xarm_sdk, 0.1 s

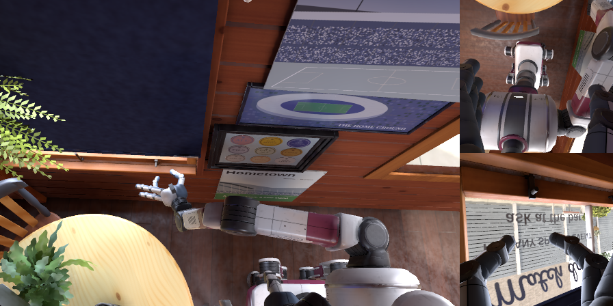R 646 -506 820, 42 -77 -47, 88 48 0, 41, tips 0 -36 145, 23 103 129, 0 23 146, -23 103 129. L 385 -56 1433, 0 0 -100, 0 -100 0, 126, tips 0 76 145, 23 -74 147, 0 -74 147, -23 -74 147. Camera 545 -104 2163, -10 -36 -93, -99 -1 11
right.set_servo_cartesian([645.9, -506.3, 820.0, -179.9, 61.8, 118.8])
right.set_gripper_position(278)
right.move_thumb(0.0, -35.6, 145.0)
right.move_index(23.0, 102.6, 129.3)
right.move_middle(0.0, 23.3, 146.5)
right.move_ring(-23.0, 102.6, 129.3)
left.set_servo_cartesian([385.4, -56.3, 1432.5, 180.0, -0.1, 0.0])
left.set_gripper_position(850)
left.move_thumb(0.0, 75.7, 144.9)
left.move_index(23.0, -74.1, 146.5)
left.move_middle(0.0, -74.1, 146.5)
left.move_ring(-23.0, -74.1, 146.5)

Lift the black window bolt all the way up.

right.set_servo_cartesian([645.9, -506.3, 820.9, -180.1, 61.8, 118.9])
right.set_gripper_position(218)
right.move_thumb(0.0, -30.6, 145.0)
right.move_index(23.0, 102.9, 129.1)
right.move_middle(0.0, 18.3, 146.5)
right.move_ring(-23.0, 102.9, 129.1)
left.set_servo_cartesian([385.2, -56.4, 1432.5, 179.9, -0.1, 0.0])
